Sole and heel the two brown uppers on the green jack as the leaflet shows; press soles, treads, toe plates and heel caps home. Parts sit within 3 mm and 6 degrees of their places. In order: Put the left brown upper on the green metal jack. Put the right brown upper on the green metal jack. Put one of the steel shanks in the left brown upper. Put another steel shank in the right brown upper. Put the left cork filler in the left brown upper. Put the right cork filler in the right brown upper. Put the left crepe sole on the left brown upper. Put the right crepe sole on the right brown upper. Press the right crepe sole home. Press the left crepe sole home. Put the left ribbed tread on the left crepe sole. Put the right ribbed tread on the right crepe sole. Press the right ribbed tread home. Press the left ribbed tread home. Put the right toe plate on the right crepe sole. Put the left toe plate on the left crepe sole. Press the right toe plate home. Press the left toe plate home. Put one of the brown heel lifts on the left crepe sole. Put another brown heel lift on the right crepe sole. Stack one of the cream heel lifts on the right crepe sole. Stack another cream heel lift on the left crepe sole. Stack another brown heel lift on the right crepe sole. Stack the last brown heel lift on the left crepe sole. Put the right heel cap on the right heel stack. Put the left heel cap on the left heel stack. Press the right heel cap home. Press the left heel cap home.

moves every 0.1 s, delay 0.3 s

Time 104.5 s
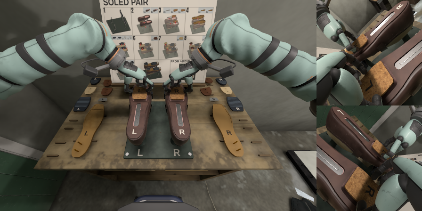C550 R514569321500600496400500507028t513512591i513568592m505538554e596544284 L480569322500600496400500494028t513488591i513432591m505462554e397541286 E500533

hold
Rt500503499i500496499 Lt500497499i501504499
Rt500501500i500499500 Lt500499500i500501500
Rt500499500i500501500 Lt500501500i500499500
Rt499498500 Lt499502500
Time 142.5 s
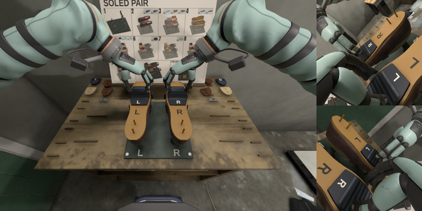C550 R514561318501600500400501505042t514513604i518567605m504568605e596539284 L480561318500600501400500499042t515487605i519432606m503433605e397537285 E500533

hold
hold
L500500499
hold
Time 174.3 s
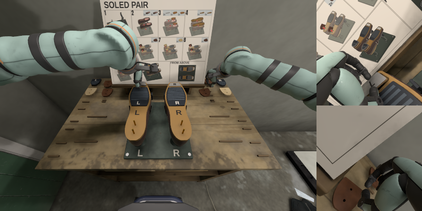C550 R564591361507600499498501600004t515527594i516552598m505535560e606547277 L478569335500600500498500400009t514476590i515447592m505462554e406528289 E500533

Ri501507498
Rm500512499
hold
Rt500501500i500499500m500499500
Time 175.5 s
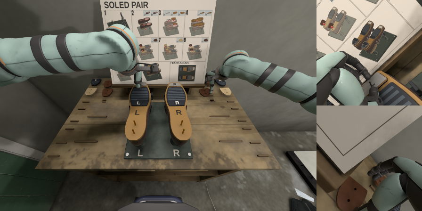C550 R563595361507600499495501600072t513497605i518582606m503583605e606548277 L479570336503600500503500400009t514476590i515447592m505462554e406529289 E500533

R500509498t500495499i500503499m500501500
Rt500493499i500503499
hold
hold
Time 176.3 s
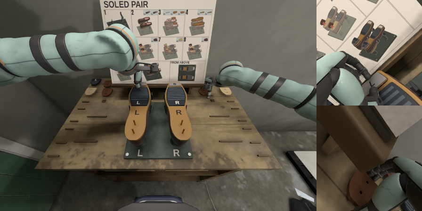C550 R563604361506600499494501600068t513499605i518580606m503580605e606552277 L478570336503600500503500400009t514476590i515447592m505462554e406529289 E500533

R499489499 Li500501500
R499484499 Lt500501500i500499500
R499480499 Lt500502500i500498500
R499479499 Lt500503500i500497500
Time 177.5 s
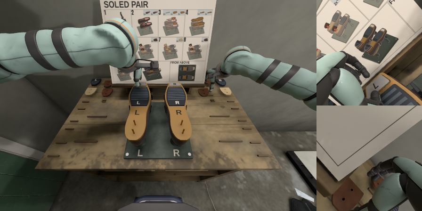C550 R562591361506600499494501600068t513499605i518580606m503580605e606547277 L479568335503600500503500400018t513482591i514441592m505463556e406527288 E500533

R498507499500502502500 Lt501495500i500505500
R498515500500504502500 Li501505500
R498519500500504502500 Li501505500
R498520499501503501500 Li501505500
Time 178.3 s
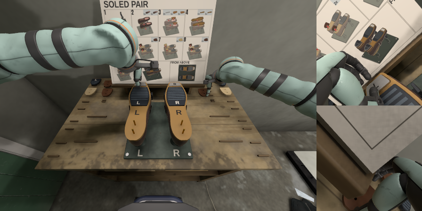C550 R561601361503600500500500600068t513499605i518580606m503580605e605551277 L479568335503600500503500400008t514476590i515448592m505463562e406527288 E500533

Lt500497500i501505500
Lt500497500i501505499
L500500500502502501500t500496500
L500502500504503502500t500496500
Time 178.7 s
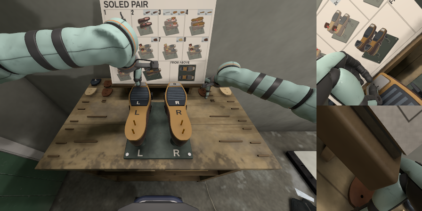C550 R561604361503600500500500600068t513499605i518580606m503580605e605553277 L479568335503600500503500400002t515473591i516453592m505463562e406527288 E500533

L500505499503503502500t500495500
L500507499502502501500t500495500
L500508499t500495500
L499511499
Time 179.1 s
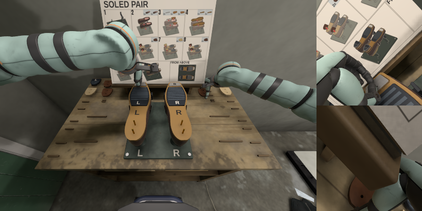C550 R561604361503600500500500600068t513499605i518580606m503580605e605553277 L479569336501600504500504400000t515469591i516457591m505463562e406528288 E500533

L499514500t501497498i501504498
L499517501t503488492i503513491m500500498
R499500502 Lt504480485i504520484m500500497
L499516501t505477484i505522482
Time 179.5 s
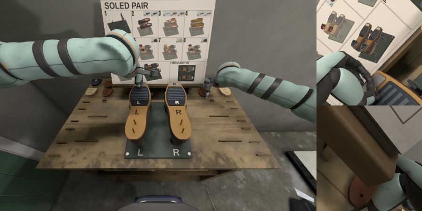C550 R561604361503600500500500600068t513499605i518580606m503580605e605553279 L479571337501600506499506400000t514466590i516456591m505463563e406530290 E500533

Li505521484m500500497
Lm500500497
hold
L499514501m500500497
L499505501
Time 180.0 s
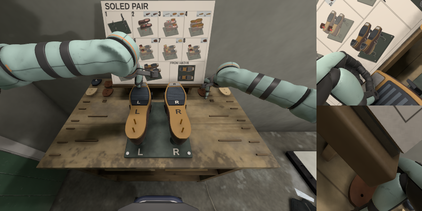C549 R561604362503600500500500600068t513499605i518580606m503580605e604554280 L479572337501600506499506400000t514466588i517458589m506463559e406531291 E500533

L499495501m500500497
L499487500
L499481499t505476481i505521480m500500498
L499485497t506476480m500499498
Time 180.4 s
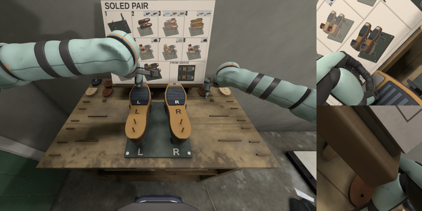C550 R561604362503600500500500600068t513499605i518580606m503580605e604554279 L479571337501600505499505400000t514466588i517458589m506463556e406530290 E500533

L500493497t505477482i505520481
Lt505478484i505519483
Lt504479485i504518484m500500501
L499499499t504481486i504517485
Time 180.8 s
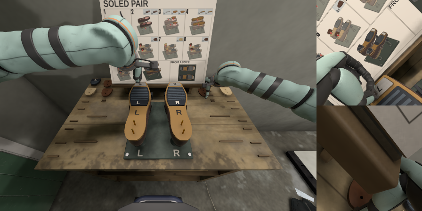C550 R561604361503600500500500600068t513499605i518580606m503580605e605553277 L479566336501600505499505400000t514465590i516458591m506463554e406527288 E500533

Lt504484488i504515488
Lt503486489i503513489m500500498
Lt503488491i503511491
Lt503490492i503509492
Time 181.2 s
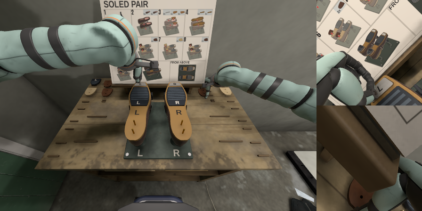C550 R561604361503600500500500600068t513499605i518580606m503580605e605553277 L479565336501600505499505400000t514465590i516458591m506462554e406527288 E500533

R500499499 Lt502493495i502506495m500499498
Lt501498497i501501498m500499498
Lt501501499i501499500m500499500
Rt500501500m500498500 L500498499i501499500m500501503
Rt500504500i500496500m500495500 L496490499m500501505
L491482498500499500500
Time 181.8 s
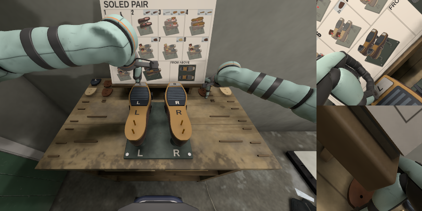C550 R561604361503600500500500600068t513499605i518580606m503580605e605553277 L479565336501600505499505400000t514465590i516458590m506462551e406527288 E500533

Rt500504500m500495500 L476485498500498500500t501495497i501504497m500501504
Rt500504500i500497500m500495500 L460495498499497500500t502490494i502508494m500500501
Rt500504500i500497500m500495500 L449504499499496500500t501491495m500500499
Rt500499500i500497500m500499500 L447511500499496500500t500497499i500503499m500500498
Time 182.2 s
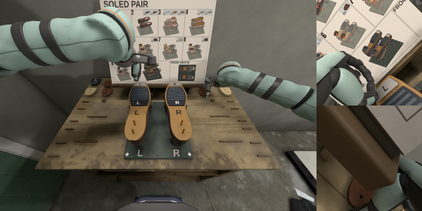C550 R561604361503600500500500600062t513502605i518577606m503576605e605553277 L477562336501600505500505400000t514467589i517457591m506462554e405525287 E500533

Ri500497500m500501500 L448515504499497500500t501501501i501499501m500500498
Rt500504500i500499500m500499500 L450517508499497500500
Rt500511500i500497500m500496499 L454519514499496501500t500501500m500500501
Rt501516499i500494500m500494499 L458522521499496501500m500500502
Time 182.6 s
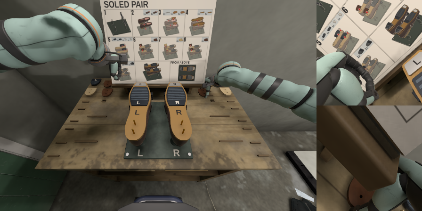C550 R561604361503600500500500600057t513503605i517574606m503573605e605553278 L457563336501600504505504400000t514465588i516457590m506463555e390527278 E500533

Ri500493500 L464526528499496500500t500497499i500503499m500500503
Rt501514499i500491499m500494499 L471528533499496500500t501494497i501505496m500500501
Ri500491500 L478529534499497501500t501493497i501506496m500500499
L484528532500497501500t501498499i500502499m500500498
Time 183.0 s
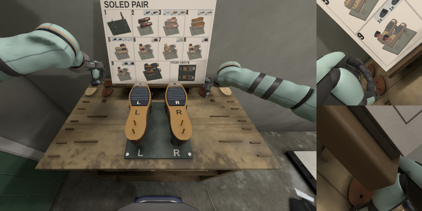C550 R561604361503600500500500600056t513505605i518574606m503573605e605553278 L437572343500600502510502400000t514467589i517456591m506463555e381533270 E500533

Rt500514499 L491524523t500501501i497499501m500500498
L496519513501498500500m499500500
L499510506m500500501
Lm500500502
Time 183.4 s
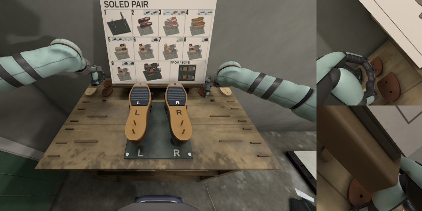C550 R561604361503600500500500600055t513505604i518573605m503572605e605553277 L426585357500600500515500401000t514465588i520458590m506463555e383541274 E500533

Lt501497498i501503498m500500502
L501498499500500500500t501494497i501506497m500500501
Li501505497m500500498
Lt501500500i499500500
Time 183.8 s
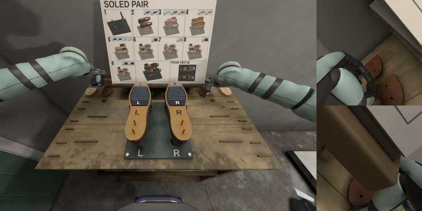C550 R561604361503600500500500600055t513505604i518573606m503572605e605553277 L425591361500600500516500401000t514467589i517456591m505463555e385544276 E500533

hold
Lm500500501
R501498498 L501498499m500500502
Lt500499500
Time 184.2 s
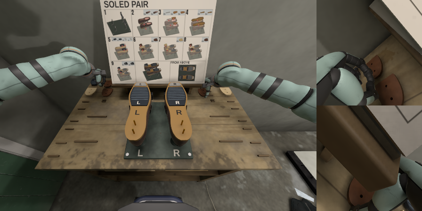C550 R561604361503600500500500600055t513505604i518573606m503572605e605553277 L425591361500600500516500401000t514465589i518458591m505463555e385544276 E500533

Lm500500502
hold
hold
Li500500501
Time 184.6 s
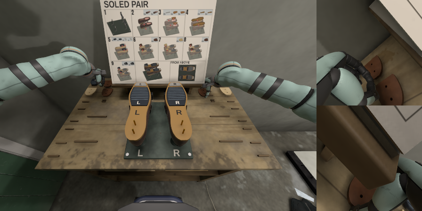C550 R562604361503600500500500600055t513505604i518573606m503572605e605553277 L425591361500600500516500401000t514466589i517457591m505463557e385544277 E500533

Lt500504506i499493508m500501507
Lt501519514i498476515m499496526
Lt499537514i500464513m498475543
Lt497539508i503462504m498455540
Lt499529501m498456524
Lt499514499i502488498m501467507
Lt500506498m501483500
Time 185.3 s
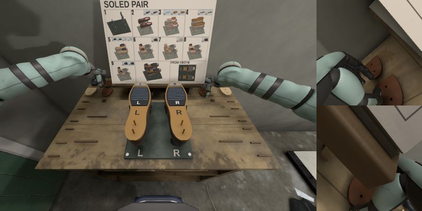C550 R562604361503600500500500600055t513505604i518573606m503572605e605553277 L425591361500600500516500401021t515482602i515435606m505461582e385544277 E500533

Lt500502499
hold
hold
hold
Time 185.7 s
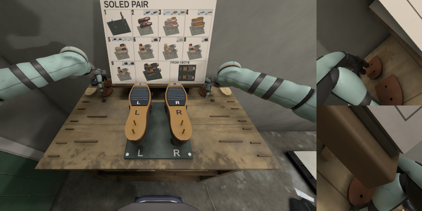C550 R562604361503600500500500600055t513505604i518573606m503572605e605553277 L425591361500600500516500401081t513510603i518411604m503414606e385544277 E500533

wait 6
Re497513502
Re496526500
Re494533500
Re492535500
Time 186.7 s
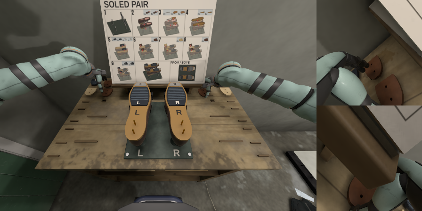C550 R562604361503600500500500600055t513505604i518573606m503572605e605553277 L425591361500600500516500401081t513511603i518411604m504411605e385544277 E500533

R500499499e489536500
Re485536500
Re481535500 L500498498
Re478534500 Lt500496501i500504501m500502500
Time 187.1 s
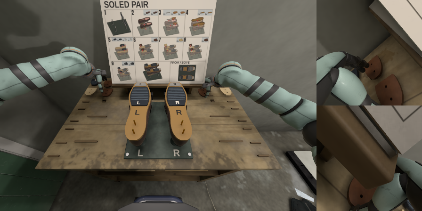C550 R562604361503600499500501600055t513505604i518573606m503572605e604565277 L425591361500600500516500401081t513511603i518411604m504411605e385544277 E500533

R500494499e483522502 L500502498500502500500t500490502i500508501m500505500
R500487499e491505504 L500507499500506500500i500508501m500505500
R500479495500500500500 L500511499500509500500i500506500m500505500
R502473489500500501500 L500514498500510500500m500505500
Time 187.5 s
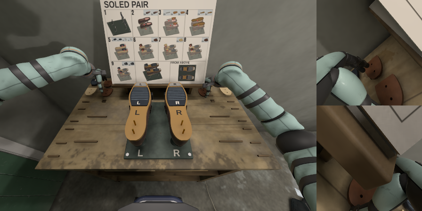C550 R562604361503600500500500600055t513505604i518573606m503572605e597580276 L425591361500600500516500401081t513511603i518411604m504411605e385544277 E500533

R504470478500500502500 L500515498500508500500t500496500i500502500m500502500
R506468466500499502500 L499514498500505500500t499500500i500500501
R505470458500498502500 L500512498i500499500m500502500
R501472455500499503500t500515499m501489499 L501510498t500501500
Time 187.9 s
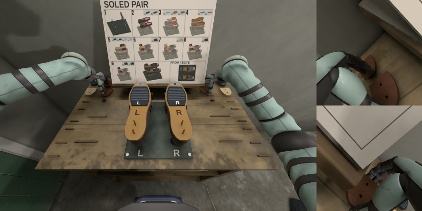C550 R562596359502600499500501600055t513505604i518573606m503573605e597580276 L425596361500600500505500400070t513502605i518420605m504417605e384547276 E500533

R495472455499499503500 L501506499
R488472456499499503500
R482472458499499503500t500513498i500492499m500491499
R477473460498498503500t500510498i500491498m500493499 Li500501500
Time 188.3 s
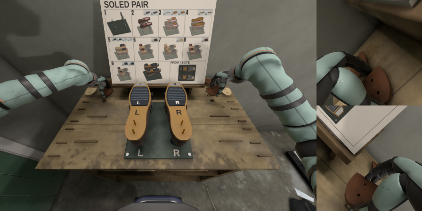C550 R563584342499600501498499600052t513507604i518569606m503574605e608575269 L425602361500600500500500400069t512501605i518420605m504419605e384550275 E500533

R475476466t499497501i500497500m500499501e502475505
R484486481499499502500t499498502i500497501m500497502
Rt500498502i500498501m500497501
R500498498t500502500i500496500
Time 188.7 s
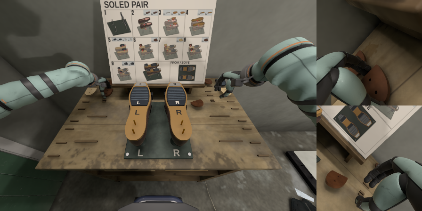C550 R556572325495600501496499600024t513524603i518561605m504561604e615564265 L425603361500600500500500400068t513501605i518420605m504420605e384550276 E500533

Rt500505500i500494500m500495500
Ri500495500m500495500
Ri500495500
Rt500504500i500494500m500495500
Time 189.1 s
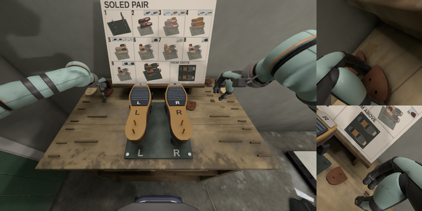C550 R552569320493600500496500600023t513522604i518557605m504558605e615560266 L425603361500600500500500400068t513501605i518421605m504420605e384550276 E500533

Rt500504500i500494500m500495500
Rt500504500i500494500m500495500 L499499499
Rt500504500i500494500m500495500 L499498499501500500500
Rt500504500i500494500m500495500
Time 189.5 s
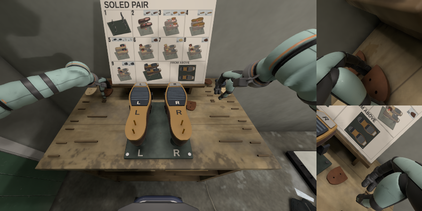C550 R552569320493600500496500600013t513526604i518551606m504553605e615560266 L425603361500600500500500400068t513501605i518421605m504420605e384550276 E500533

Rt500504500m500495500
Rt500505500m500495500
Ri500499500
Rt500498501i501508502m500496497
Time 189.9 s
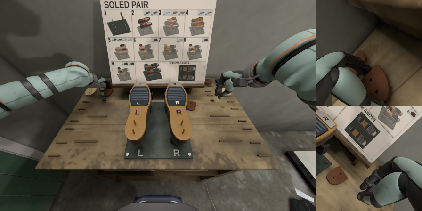C550 R552569320493600500496500600002t513531604i518545606m504546605e615560266 L425603361500600500500500400068t513501605i518421605m504420605e383550275 E500533

Rt500482502i500523503m501490485
Rt499467501i499533501m501490469
Rt500462498i495537497m501497463
Rt500470497i496524497m501502474
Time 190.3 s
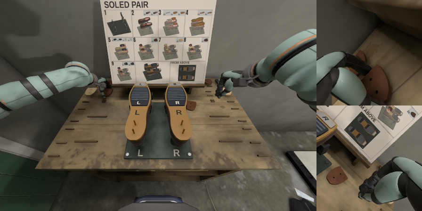C550 R552569320493600500496500600000t513533605i518544606m504542605e615560266 L425603361500600500500500400068t513501605i518421605m504420605e383550275 E500533

Ri496516496
hold
Rm500502497
hold
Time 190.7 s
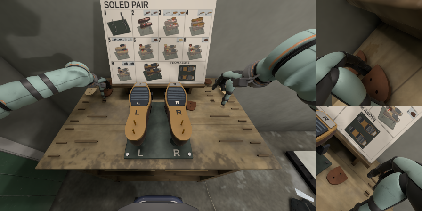C550 R552569320493600500496500600048t512498605i515582606m505534567e615560266 L425603361500600500500500400068t513501605i518421605m504420605e383550275 E500533

Re500498500
Re506483495
Re510470490
Re508465489
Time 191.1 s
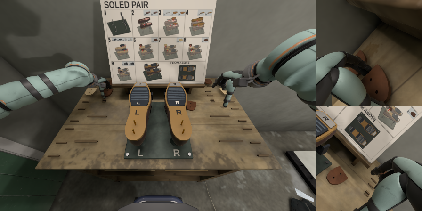C550 R552569320493600500496500600059t512490603i513589604m505536563e615560266 L425603361500600500500500400068t513501605i518421605m504420605e383550275 E500533

Re506467489
Re504470490
Re502471491
hold
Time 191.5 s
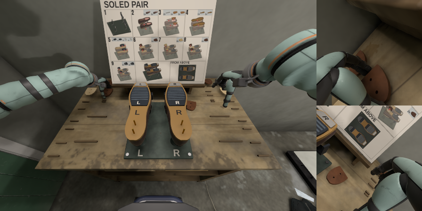C550 R552569320494600500496500600060t512490603i513589604m505537562e618548262 L425603361500600500500500400068t513501605i518421605m504420605e383550275 E500533

hold
hold
Rt501503501i504502500m499497500
Rm499501504
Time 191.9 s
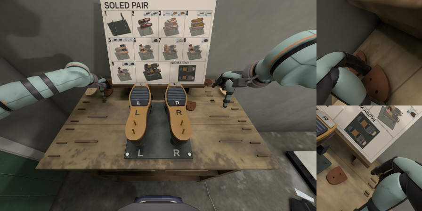C550 R552569320493600500496500600060t512490603i513589604m505537562e620537258 L425603362500600500500500400068t513501605i518421605m504420605e384551276 E500533

Rt501502500i504502499
Rt501501500i503502499m500501504
Rt501501500m500502504
Rt501505501m500502504
Rt501506501m500502504
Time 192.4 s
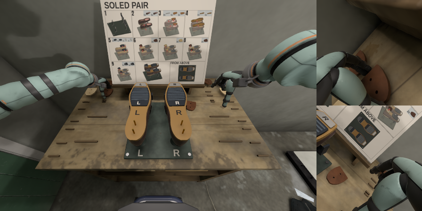C550 R552569320493600500496500600058t513493604i517589604m505536565e620537258 L425603361500600500500500400068t513501605i518421605m504420605e384551276 E500533

Rm500502504
Rt501504500m500502504
Rm500502504
Rt500502500m500503504
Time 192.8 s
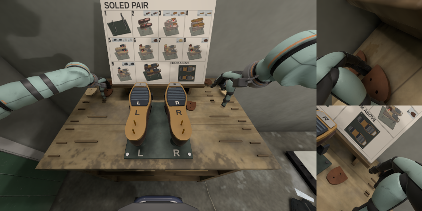C550 R552569320493600500496500600054t514496605i518588605m505538570e620537258 L425603361500600500500500400068t513501605i518421605m504420605e384551276 E500533

Rm500503504
R500499499m500503504
R501502499500501503500m499503504
R501506498501503506500m499503504
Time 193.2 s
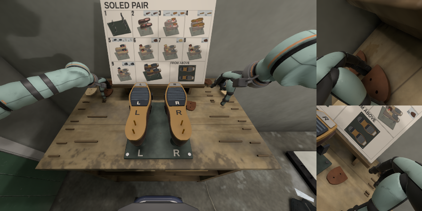C550 R552569320493600500496500600052t515500605i518588605m505541574e620537258 L425603361500600500500500400068t513501605i518421605m504420605e384551276 E500533

R502511498501504510500m499503504 L501499499
R503514498501505514500m499504504 L501499499499500500500
R503518498501507516500m499504504
R503519498501507516500m500504504
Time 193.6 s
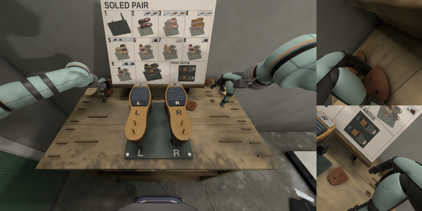C550 R552571320489599500498500600053t515501605i518588605m504544579e621538256 L425603361500600500500500400068t513501605i518421605m504420605e384550276 E500533

R503519498501507516500m500504503
R503519499501506516500m500504503
R500518504501505515500m500505503e503506493
R498517510501505514500m501505503
